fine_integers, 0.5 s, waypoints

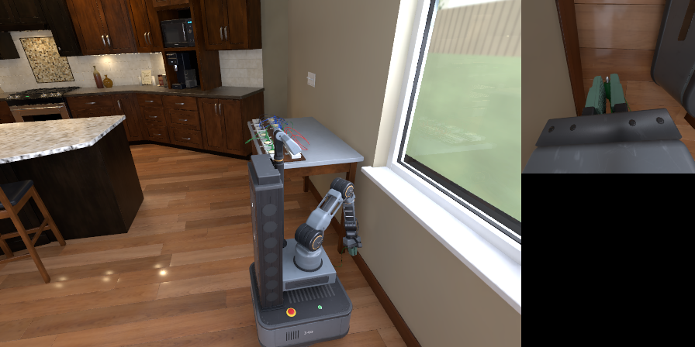R 403 135 288, 5 -28 -96, -98 -18 0, 11. Base. Camera -324 -1024 1499, 13 89 -45, 99 -16 -4
40318,13469,28838,22545,-18787,3323,1146,0,0,0

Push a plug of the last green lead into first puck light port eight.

37348,8783,47441,22963,-20798,682,47,-2,0,-4
